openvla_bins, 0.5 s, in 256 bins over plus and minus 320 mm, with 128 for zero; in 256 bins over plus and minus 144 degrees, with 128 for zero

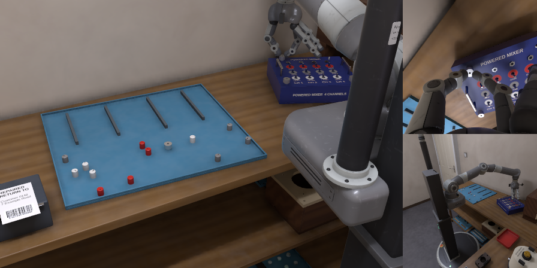R 284 -291 1629, 3 84 54, 94 15 -30, 8, tips 0 -16 176, 30 125 157, 0 15 178, -30 124 157. Base. Camera 1549, 0 -84 -55

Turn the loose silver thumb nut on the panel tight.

128 125 126 128 141 137 14 128 128 128 128 128 128 128 128 128 128 128 128 128 128 128
